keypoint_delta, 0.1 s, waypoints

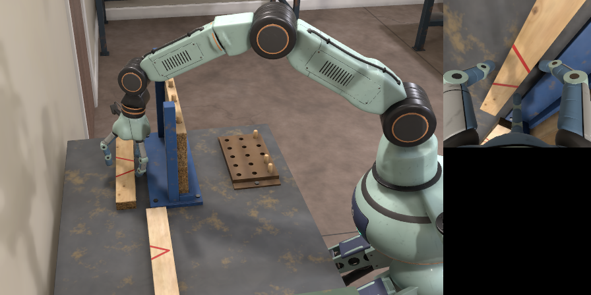R -235 840 1181, -15 99 -3, 98 15 16, 83, tips 0 -50 146, 43 25 146, -42 24 147. Base. Camera 876, 1 56 83, 100 -1 0

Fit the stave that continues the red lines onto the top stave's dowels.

R500512500496499498504501502t500500500i500500500m500500500 B500500500
